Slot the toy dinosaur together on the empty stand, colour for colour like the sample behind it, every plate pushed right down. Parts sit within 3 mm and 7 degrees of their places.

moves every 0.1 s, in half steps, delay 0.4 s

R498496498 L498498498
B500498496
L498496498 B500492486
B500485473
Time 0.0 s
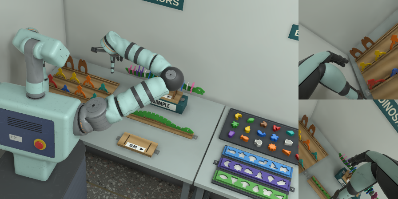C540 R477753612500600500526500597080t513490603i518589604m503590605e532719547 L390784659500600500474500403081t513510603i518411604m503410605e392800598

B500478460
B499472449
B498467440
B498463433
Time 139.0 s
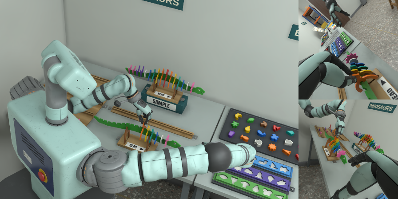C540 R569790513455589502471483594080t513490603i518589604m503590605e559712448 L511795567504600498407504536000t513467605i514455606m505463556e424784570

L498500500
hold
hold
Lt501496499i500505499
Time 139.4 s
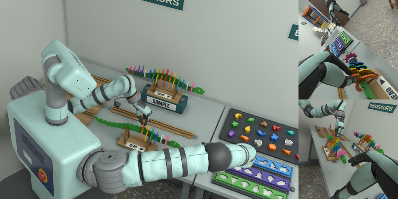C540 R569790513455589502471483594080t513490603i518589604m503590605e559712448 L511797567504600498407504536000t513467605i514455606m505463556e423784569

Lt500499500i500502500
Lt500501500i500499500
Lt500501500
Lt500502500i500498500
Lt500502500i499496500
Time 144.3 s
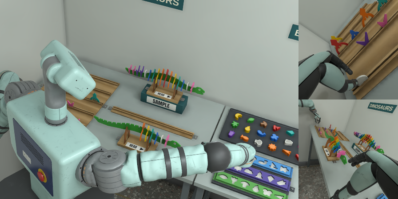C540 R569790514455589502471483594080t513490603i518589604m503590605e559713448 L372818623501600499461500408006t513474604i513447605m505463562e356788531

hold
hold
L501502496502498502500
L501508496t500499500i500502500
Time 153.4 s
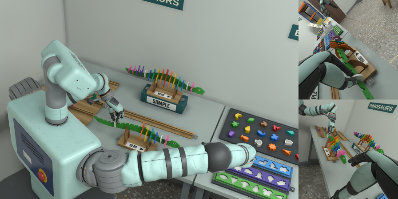C540 R569790514455589502471483594080t513490603i518589604m503590605e559712448 L480806580500600500407500536000t513472605i514456606m505463556e396789567

L500482500m500499503
L498470498m500500502
L492468503500496500500m500500502
L485474512500492500500t500501500i499499500
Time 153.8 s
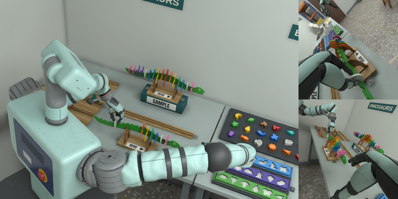C540 R569790514455589502471483594080t513490603i518589604m503590605e559712448 L480806580500600500407500536004t513473605i513449605m505463558e396789567

L473482526500484498500t500502500i499498500m500500501
L461490540500476498500m500500501
L450496551500470500500e462500491
L443500558500466500500m500501501e462502485
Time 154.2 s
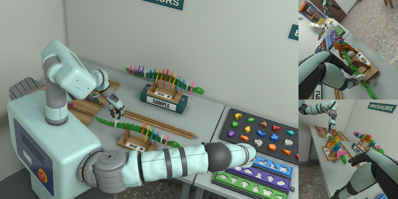C540 R569790514455589502471483594080t513490603i518589604m503590605e559712448 L480801581500600501406499534004t513472605i513449606m505463561e396786570

L440504563500464500500e459502483
L438506563500462500500e462500485
L440508563500462502500e466500484
L440508563502462502500e472500486
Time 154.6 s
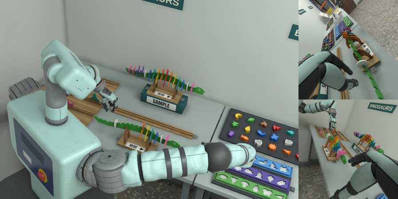C540 R569790514455589502471483594080t513490603i518589604m503590605e559712448 L471799591500600500401500515007t512474605i513447606m505463562e389785570

L440508563502462500500e476502485
L440510563500462500500e482502486
L440510563500462500500e487500490
L440510563502464502500e489500491
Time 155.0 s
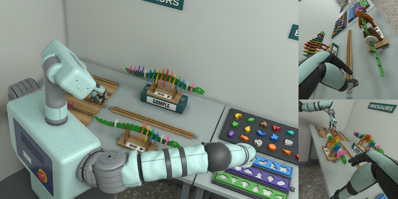C540 R569790514455589502471483594080t513490603i518589604m503590605e559712448 L456801607500600500402500483006t512474605i513447606m505464563e378785565

L442512562502462502500e493502495
L442512562500462500500e497502496
L440512563500462500500e500500498
L440512563502462502500e502498502
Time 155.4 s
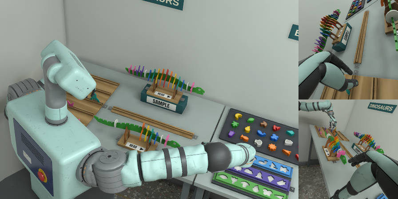C540 R569790514455589502471483594080t513490603i518589604m503590605e559712448 L444804619501600500409500458006t512474605i513447606m505464563e375785563

L440514563502462502500e505498505
L441514560500462500500e507498509
L443514560500464500500e510496513
L447514557502466502500e512496515
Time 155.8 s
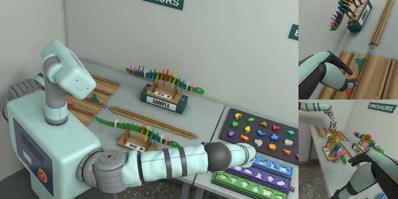C540 R569790514455589502471483594080t513490603i518589604m503590605e559712448 L431807634501600499425500434006t512474605i513447606m505464563e373785562

L456514548502470502500
L465512537502476502500
L475510526502484500500
L486508514500490500500
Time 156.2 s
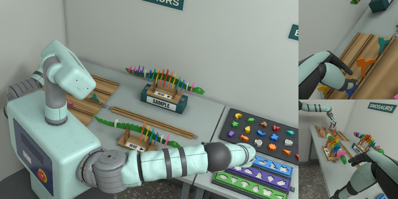C540 R569790514455589502471483594080t513490603i518589604m503590605e559712448 L416811649501600499449500414006t512474605i513447606m505464563e375784565

L493502505
L498498500
hold
hold
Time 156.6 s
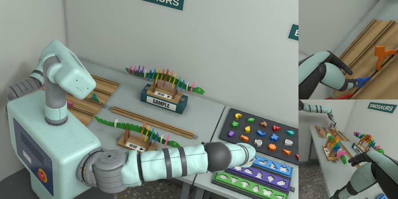C540 R569790514455589502471483594080t513490603i518589604m503590605e559712448 L410814655501600500460500408006t512474605i513447606m505464563e376784566

hold
L500502498
L502508498502498502500t500498500i500502500
L501514496t501494498i501506498m500500499
L499520496t500497500i500503500m500499500
L498518498i500501500m500499500
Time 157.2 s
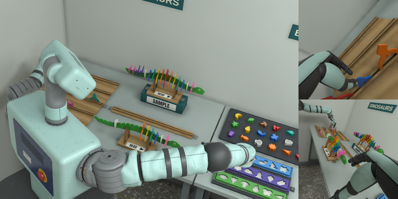C540 R569790514455589502471483594080t513490603i518589604m503590605e559712448 L410815656501600499461500408006t512474605i513447606m505464563e376783567

L500512498m500500501
L500504498
hold
hold
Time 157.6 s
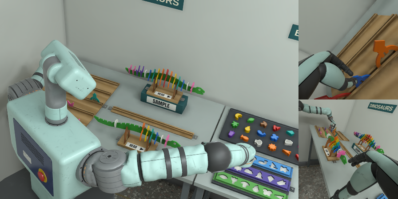C540 R569790514455589502471483594080t513490603i518589604m503590605e559712448 L410819656500600500462500407001t513471604i513451605m505463562e377784566

Lt500496500i500503500
Lt500493500i501505500
Li501505500
L500498498t500494499i501506499
Li501505498m500500499
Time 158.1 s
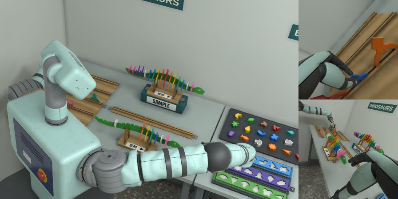C540 R569790514455589502471483594080t513490603i518589604m503590605e559712448 L410820656500600500462500407002t513471605i513450605m505463563e377785566

Lt501494497i501506497m500500497
hold
Lm500500497
Lm500500497
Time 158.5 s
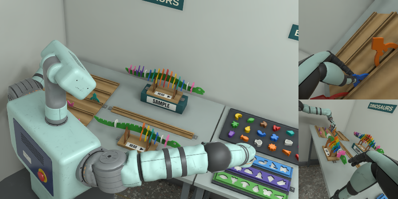C540 R569790514455589502471483594080t513490603i518589604m503590605e559712448 L410820656500600500462500407000t513467605i514454606m505463563e377785566

hold
hold
L500482498m500500498
L499468496500502500500
L507466489500506500500
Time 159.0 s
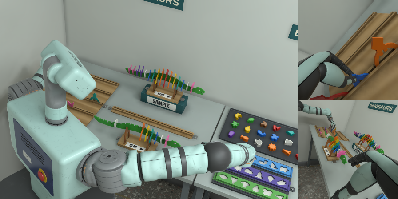C540 R569790514455589502471483594080t513490603i518589604m503590605e559712448 L410821656500600500462500407000t513466604i514454605m505463559e377785566

L515470480500510500500
L532468466500518500500
L544466454500526498500
L553466443500532498500e497506490
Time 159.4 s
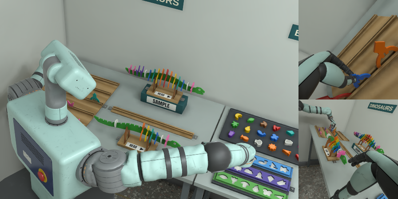C540 R569790514455589502471483594080t513490603i518589604m503590605e559712448 L410817655500600500461500408000t513466604i514454605m505463557e377784566

L560466436500536498500e499506490
L564466433500538498500e497502496
L562468435500540498500e498498500
L562470433500540498500e503498504
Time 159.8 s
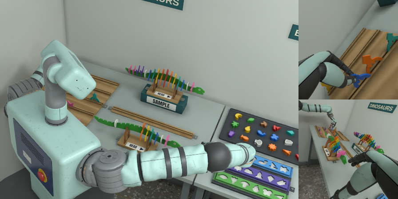C540 R569790514455589502471483594080t513490603i518589604m503590605e559712448 L418810647500600501447501415000t513466604i514454605m505463556e375784564

L562472433500538498500e505498507
L562474433498538498500e508496511
L562474433498538498500e512494515
L564474435500540498500e516494516
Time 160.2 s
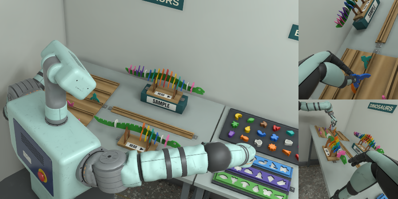C540 R569790514455589502471483594080t513490603i518589604m503590605e559712448 L434803631501600501422502437000t513466604i514454605m505463556e374785563

L564476435500540498500e521496519
L562476433498538498500e525496521
L562478433498538498500e529496522
L564478435500538498500e535496524
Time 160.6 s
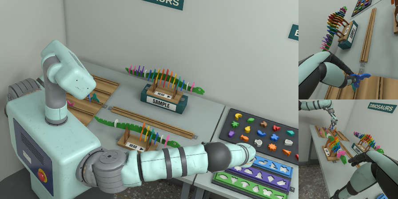C540 R569790514455589502471483594080t513490603i518589604m503590605e559712448 L446798619501600501409502458000t513466604i514454605m505463556e375784564

L564480435500538498500e541496523
L562482433500540498500e545496520
L562484433500540498500e551496519
L562488435498538498500e555498517
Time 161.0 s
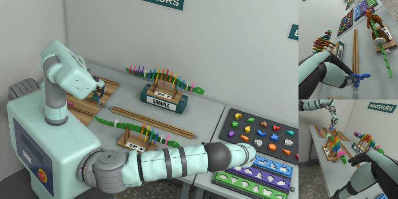C540 R569790514455589502471483594080t513490603i518589604m503590605e559712448 L460794604502600500401502486000t513466604i514454605m505463556e380783569

L559492440498534498500e556500513
L549496447500530498500e551504505
L537504457500524498500
L524514471500516498500
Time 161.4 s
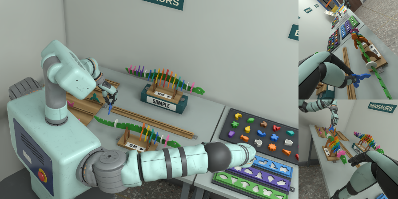C540 R569790514455589502471483594080t513490603i518589604m503590605e559712448 L474791590503600500401503516000t513466604i514454605m505463556e389782573

L512520484500508498500
L503522494
L500520498500502500500
L498512500
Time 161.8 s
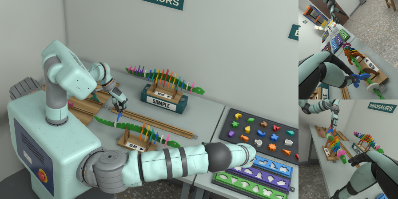C540 R569790514455589502471483594080t513490603i518589604m503590605e559712448 L485792579503600499407503537000t513466604i514454605m505463556e401784574

hold
hold
hold
hold
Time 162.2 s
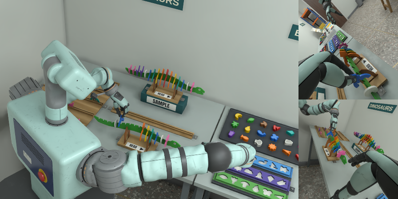C540 R569790514455589502471483594080t513490603i518589604m503590605e559712448 L486797578503600499408504539000t513466604i514454605m505463556e401785572

L498500498502494498500
L497504496502490498500
L497510496502492500500
L498514498
L498514498e504510485
L500512500
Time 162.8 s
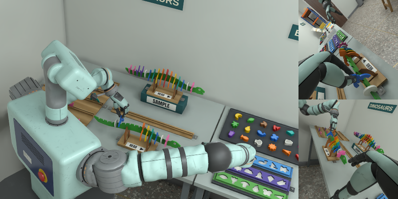C540 R569790514455589502471483594080t513490603i518589604m503590605e559712448 L486797578504600499407504537000t513466604i514454605m505463556e401786571

L498508500
L498504498
hold
L498498500
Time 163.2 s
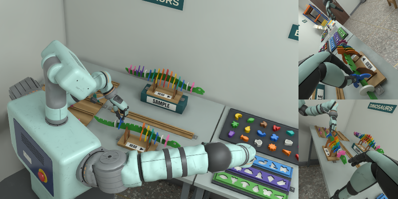C540 R569790514455589502471483594080t513490603i518589604m503590605e559712448 L486801578504600500406504534000t513466604i514454605m505463556e400788568

hold
hold
hold
L498500498
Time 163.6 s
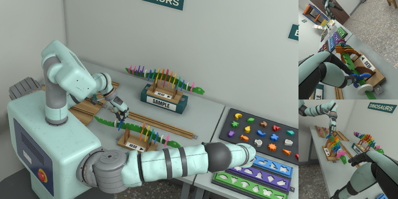C540 R569790514455589502471483594080t513490603i518589604m503590605e559712448 L486802578504600500406504534000t513466604i514454605m505463556e400789567

L496504501498498498500
L496504501
hold
hold
hold
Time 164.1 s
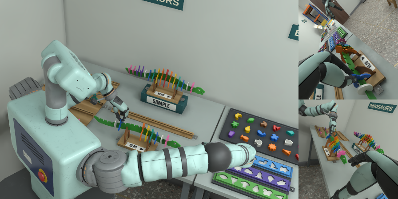C540 R569790514455589502471483594080t513490603i518589604m503590605e559712448 L486803578504600500406504534000t513466604i514454605m505463556e400789567

hold
Lt501497499i500503499
Lt501500500i500501500
Lt500501500i500499500
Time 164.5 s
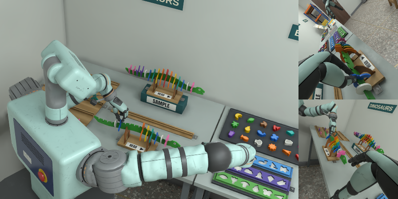C540 R569790514455589502471483594080t513490603i518589604m503590605e559712448 L486804578505600499406505533000t513466604i514454605m505463556e400790566

Lt500502500i500498500
Lt500502500i500497500
Lt500502500
Lt500503500m500500501
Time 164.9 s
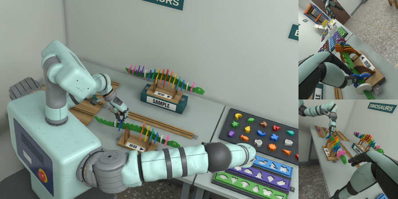C540 R569790514455589502471483594080t513490603i518589604m503590605e559712448 L486804578505600499406505533000t513467605i514453605m505463556e400790566

Lm500501503
L498490498m500500504
L498474500i499499500m500500504
L493460507500496500500m500500502
